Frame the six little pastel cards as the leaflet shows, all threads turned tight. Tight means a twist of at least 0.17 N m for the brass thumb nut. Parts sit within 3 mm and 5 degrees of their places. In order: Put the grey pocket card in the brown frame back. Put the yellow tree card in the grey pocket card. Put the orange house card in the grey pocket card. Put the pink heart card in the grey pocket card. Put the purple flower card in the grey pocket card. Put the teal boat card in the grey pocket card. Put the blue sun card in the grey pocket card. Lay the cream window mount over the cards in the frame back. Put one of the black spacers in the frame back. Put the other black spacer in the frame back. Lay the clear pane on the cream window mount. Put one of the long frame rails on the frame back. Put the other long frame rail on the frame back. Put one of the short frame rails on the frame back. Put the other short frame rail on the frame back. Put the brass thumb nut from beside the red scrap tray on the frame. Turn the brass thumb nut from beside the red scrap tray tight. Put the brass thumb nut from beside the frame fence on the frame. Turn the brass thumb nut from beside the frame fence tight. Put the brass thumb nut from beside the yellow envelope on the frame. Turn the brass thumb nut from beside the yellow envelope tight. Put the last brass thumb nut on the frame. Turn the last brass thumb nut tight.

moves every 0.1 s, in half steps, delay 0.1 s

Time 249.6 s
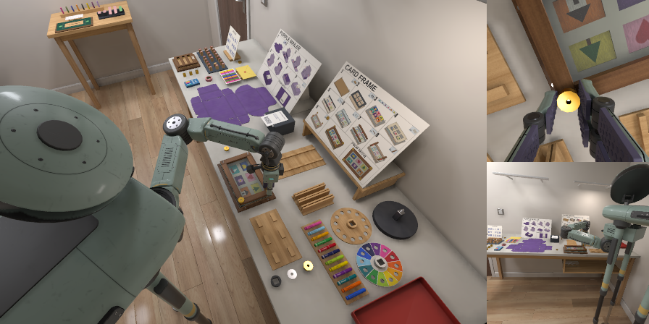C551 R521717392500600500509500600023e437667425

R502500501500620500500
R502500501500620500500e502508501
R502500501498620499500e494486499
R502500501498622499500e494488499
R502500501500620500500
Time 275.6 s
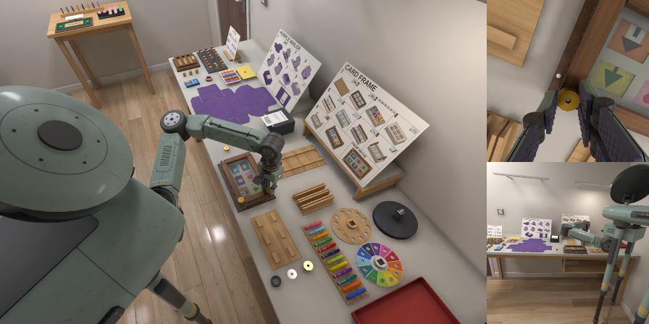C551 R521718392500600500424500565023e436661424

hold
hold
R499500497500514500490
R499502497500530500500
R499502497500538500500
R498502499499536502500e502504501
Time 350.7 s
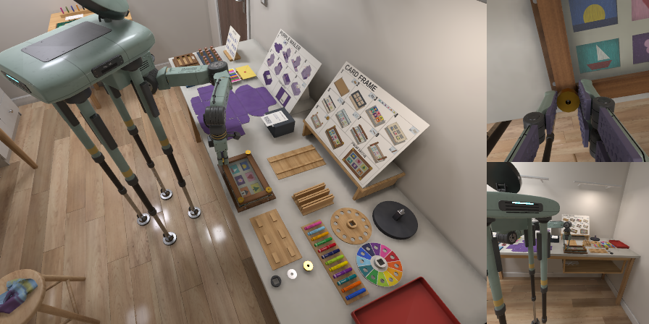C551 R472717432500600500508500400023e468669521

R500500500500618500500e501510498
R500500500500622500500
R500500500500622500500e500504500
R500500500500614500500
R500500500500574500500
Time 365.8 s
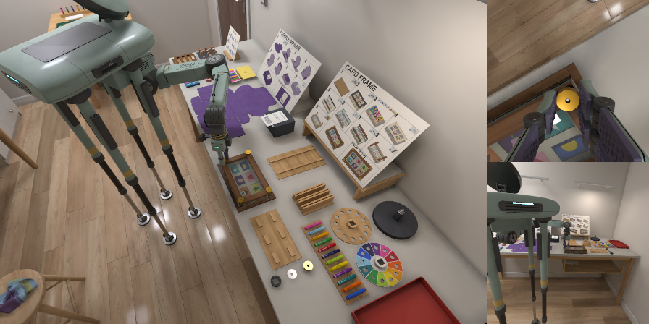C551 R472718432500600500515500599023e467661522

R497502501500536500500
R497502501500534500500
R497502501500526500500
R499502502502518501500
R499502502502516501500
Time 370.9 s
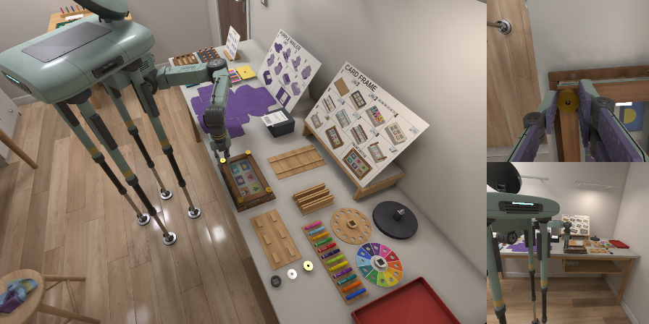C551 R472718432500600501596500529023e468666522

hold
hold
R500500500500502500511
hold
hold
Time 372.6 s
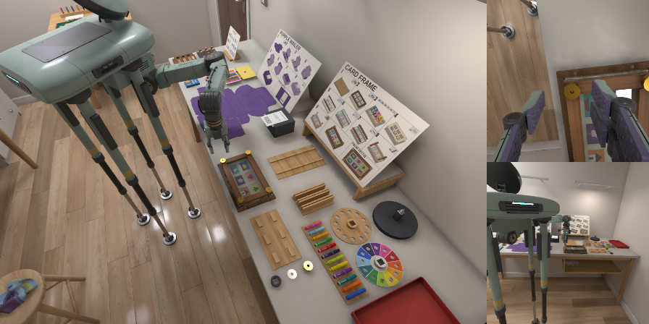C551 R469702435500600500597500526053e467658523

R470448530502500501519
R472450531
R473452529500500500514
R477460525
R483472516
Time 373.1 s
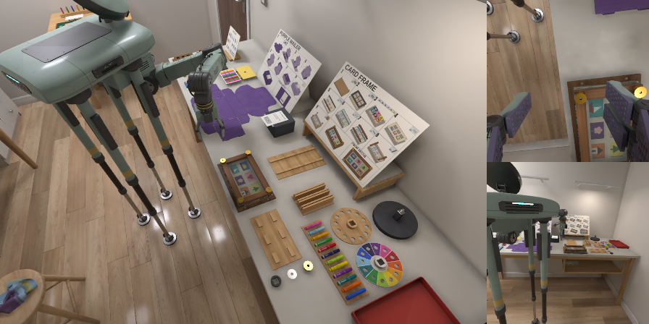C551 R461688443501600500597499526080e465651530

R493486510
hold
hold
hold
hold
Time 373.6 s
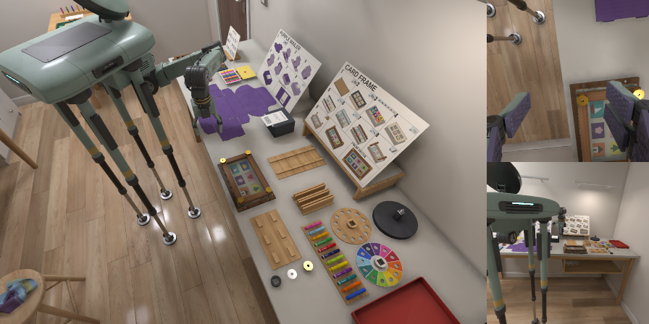C551 R460685445501600500597499526080e464650532

hold
hold
hold
hold
hold
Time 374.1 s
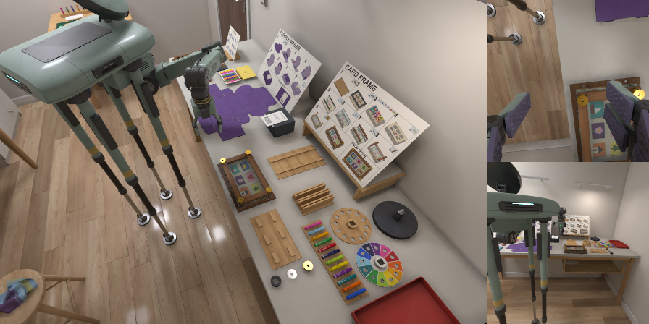C551 R460685445500600500597499526080e464650531

done
